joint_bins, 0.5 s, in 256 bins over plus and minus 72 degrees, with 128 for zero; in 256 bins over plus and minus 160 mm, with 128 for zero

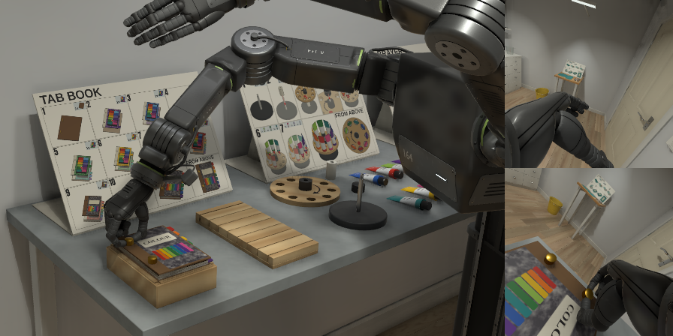R joints 100 29 -123 79 -97 30 -146, 644 -118 62, 0 1 -100, 90 44 0, 5, tips 14 26 91, 15 51 92, 6 36 62, -8 34 56, -18 33 50. L joints 135 25 -105 89 -111 69 -38, 628 47 490, 66 -54 -53, -63 -77 0, 81, tips 13 10 103, 18 -89 104, 3 -90 105, -11 -90 102, -24 -88 86. Torso joints 708. Base. Camera 791 1031 643, -29 -89 -35, -95 30 4

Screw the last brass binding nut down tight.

127 114 131 130 94 178 228 0 130 143 119 131 115 118 128 128 124 128 128 125 128 128 125 128 128 128 128 128 128 128 255 128 128 128 128 128 128 128 128 128 128 128 128 128 128 128 127 128 128 128
